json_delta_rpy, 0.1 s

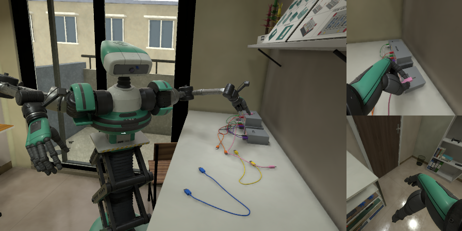R 416 -336 216, 15 44 -88, 94 -34 -1, 96, tips 15 -12 123, 21 106 124, 4 106 125, -13 107 122, -28 104 102. L 246 712 204, 45 47 -76, 72 -69 0, 2, tips 16 -34 124, 16 -57 126, 7 -44 69, -10 -41 61, -21 -40 55. Base. Camera 1141 -395 568, -81 51 -29, 52 85 5

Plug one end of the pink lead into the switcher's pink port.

{"left": {"position": {"x": -16.4, "y": 10.7, "z": 10.0}, "rotation": {"roll": -0.6, "pitch": 0.2, "yaw": 1.6}, "grip": 0.00}}
